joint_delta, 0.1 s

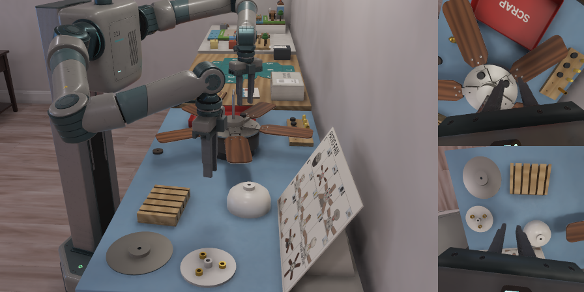R joints 68 55 -59 98 -101 104 -144, 604 -400 197, 0 0 -100, -3 100 0, 28. L joints 103 44 -112 120 -88 74 -145, 518 213 178, -1 0 -100, 63 78 -1, 38. Torso joints 713. Base. Camera 994 -1384 771, -31 85 -43, 94 34 -1

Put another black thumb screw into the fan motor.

L492513490411512498647500 B500500500
